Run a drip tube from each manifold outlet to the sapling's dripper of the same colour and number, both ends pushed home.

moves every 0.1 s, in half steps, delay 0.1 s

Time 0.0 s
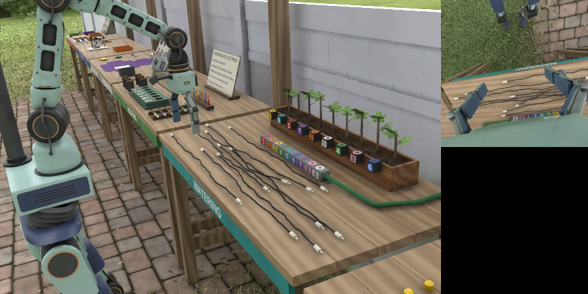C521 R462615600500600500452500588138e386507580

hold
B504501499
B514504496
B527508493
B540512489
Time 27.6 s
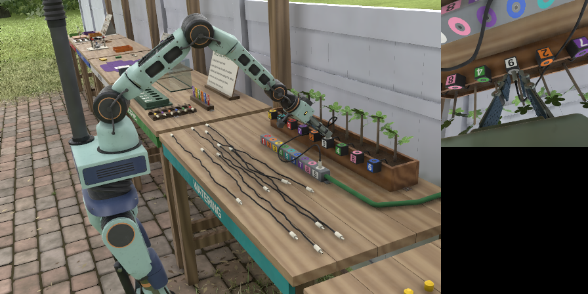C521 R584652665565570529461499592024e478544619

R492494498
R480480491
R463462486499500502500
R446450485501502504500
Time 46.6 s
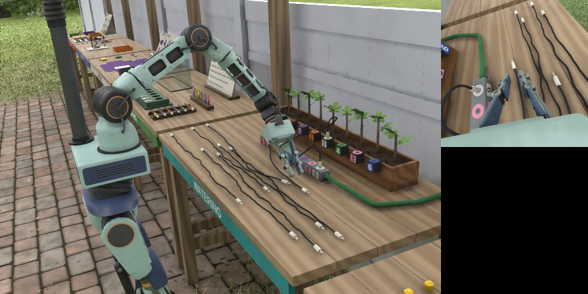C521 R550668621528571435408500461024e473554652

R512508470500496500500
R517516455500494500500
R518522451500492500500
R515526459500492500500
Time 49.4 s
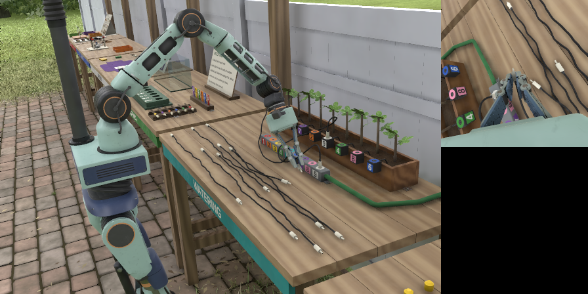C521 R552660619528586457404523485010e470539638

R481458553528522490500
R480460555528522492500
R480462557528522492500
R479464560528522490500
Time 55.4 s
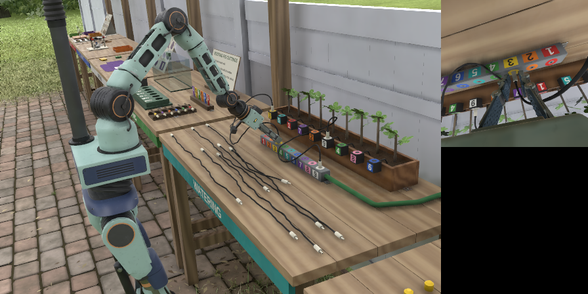C521 R540666697564571529460499592024e452540664

R480478491
R465462485498500499500
R455450477496496501500
R454450475489490503500
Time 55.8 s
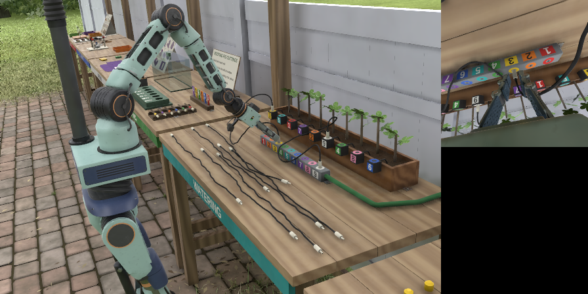C521 R536661695565571529460499592024e448535663

R460456473480484504500
R468464475473478506500
R473468474470476507500
R476470471471476505500
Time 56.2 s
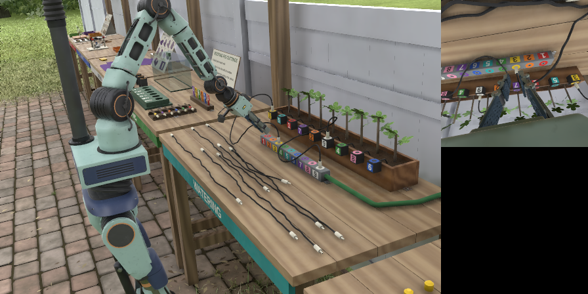C521 R527651690559576526450510586024e440525656

R478474472471476505500
R479476472471476505500
R484480472473478506500
R487482469473478506500
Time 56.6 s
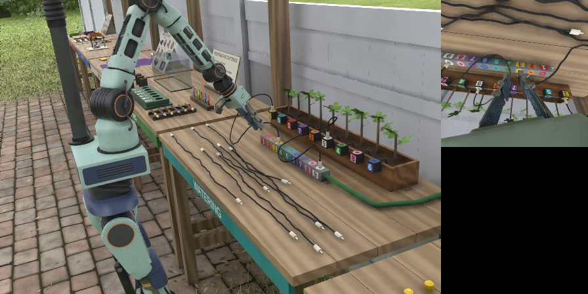C521 R521645684552583519434525571024e434519649

R487486469473478506500
R489488469470476507500
R491490468470476507500
R495494465473478506500
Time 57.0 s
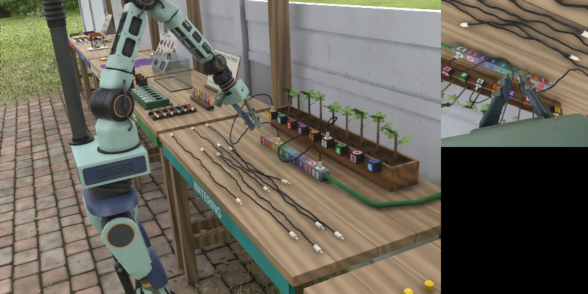C521 R519642677546588509422535552024e433516644

R495496465473476506500
R496498465471476505500
R498502466471476505500
R500506466471476505500
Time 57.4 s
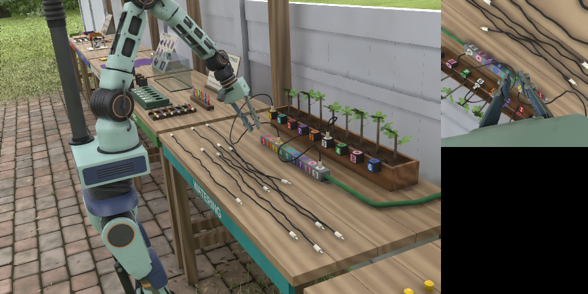C521 R518641669541591498413540529024e433515642

R505506466473478506500
R505510464473478506500
R505512464471478505500
R507514465471476505500
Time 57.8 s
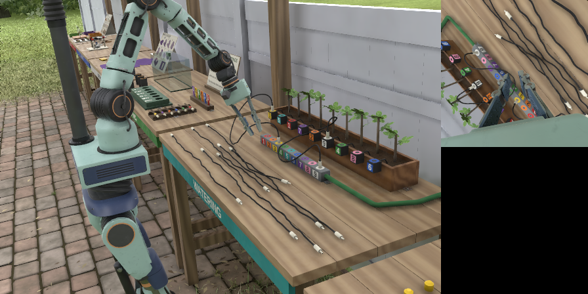C521 R518642662539591486408540505024e435516644

R509516465471476505500
R511520466471476505500
R510524468471476505500
R512526468473476506500
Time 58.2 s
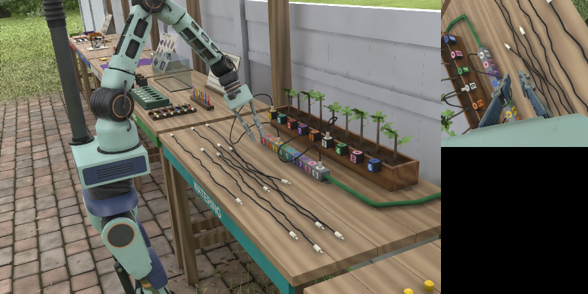C521 R520646654539588473408534480024e438520648

R513528466473476506500
R515530467471478505500
R515532473472478503500
R514534475473476504500
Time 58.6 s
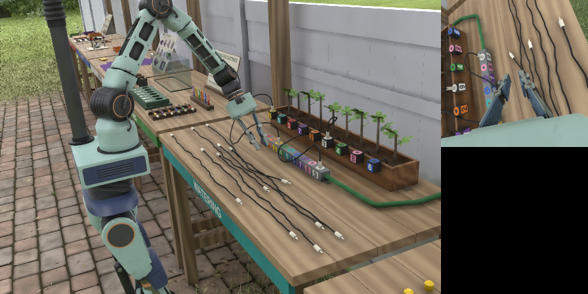C521 R523652647540583461412523458024e443526654

R515536473473476506500
R515540473473476506500
R516544476471476505500
R515544480478482503500
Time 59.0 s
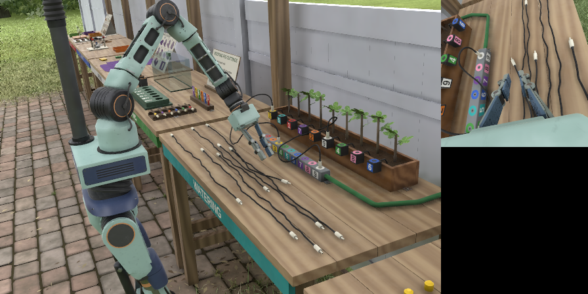C521 R526660641545576453421509439024e446534663

R513538485487488502500
R508526488
R504512495
hold
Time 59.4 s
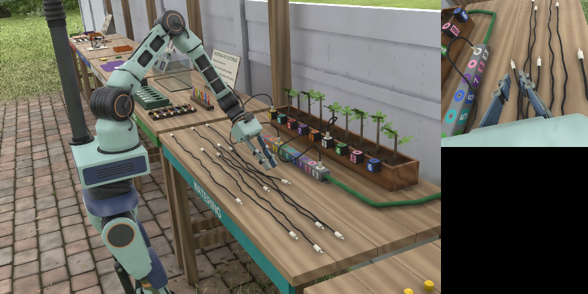C521 R529668637548571449427500431024e449544670

hold
hold
hold
R510504489500498500497
R520508477500496500500
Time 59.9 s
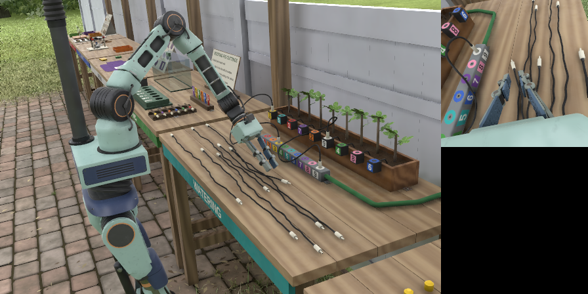C521 R529669637548571449427500431024e449544670

R532514466500494500500
R535518463500494500500
R531522470500496500500
R522524478
